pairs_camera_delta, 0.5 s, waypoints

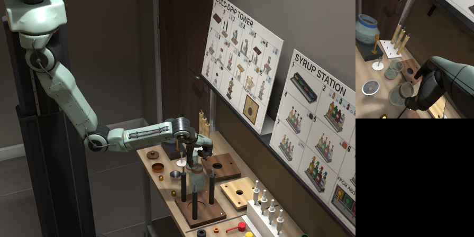R 88 179 2281, 1 85 53, 70 -39 60, 41, tips 19 14 148, 20 97 150, 7 52 89, -14 49 80. Base. Camera 1520, -1 -84 -54

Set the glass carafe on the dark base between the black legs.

position x=+0 y=+32 z=+22 rotation rx=+0.0 ry=+0.1 rz=-0.2 grip=-1 thumb thumb_x=+0 thumb_y=+0 thumb_z=+0 index index_x=+0 index_y=+0 index_z=+0 middle middle_x=+0 middle_y=+0 middle_z=+0 ring ring_x=+0 ring_y=+0 ring_z=+0 | base forward=+0 left=+0 turn_left=+0.0
